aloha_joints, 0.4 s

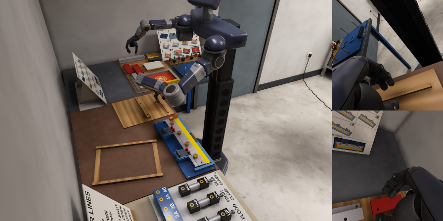R joints 101 86 -86 109 62 -68 47, 402 -490 245, 0 0 -100, 83 -56 0, 35, tips 15 22 124, 24 72 125, 6 72 125, -10 40 66, -22 39 59. L joints 16 65 -94 78 109 -86 -99, 320 -6 90, -10 -4 -99, 93 36 -10, 26, tips 16 -25 124, 23 -66 125, 6 -66 125, -10 -40 65, -21 -39 59. Torso joints 676. Base. Camera 695 1299 1014, -24 -76 -60, -95 31 -1
[0.286, 1.142, -1.648, 1.366, 1.907, -1.509, -1.733, 0.27, 0.016, -0.025, 0.124, 0.023, -0.066, 0.125, 0.006, -0.066, 0.125, -0.010, -0.040, 0.065, -0.021, -0.039, 0.059, 1.759, 1.507, -1.498, 1.909, 1.081, -1.191, 0.815, 0.36, 0.015, 0.022, 0.124, 0.024, 0.072, 0.125, 0.006, 0.072, 0.125, -0.010, 0.040, 0.066, -0.022, 0.039, 0.059, 0.676, 0.000, 0.000, 0.000]

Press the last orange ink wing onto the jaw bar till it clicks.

[-0.169, 1.209, -1.610, 0.976, 1.935, -1.716, -2.099, 0.29, 0.015, -0.025, 0.124, 0.024, -0.068, 0.125, 0.006, -0.069, 0.125, -0.010, -0.040, 0.066, -0.021, -0.039, 0.060, 1.760, 1.509, -1.495, 1.910, 1.084, -1.193, 0.815, 0.36, 0.014, 0.021, 0.124, 0.024, 0.072, 0.125, 0.006, 0.072, 0.125, -0.010, 0.041, 0.065, -0.022, 0.039, 0.059, 0.675, 0.000, 0.000, 0.000]
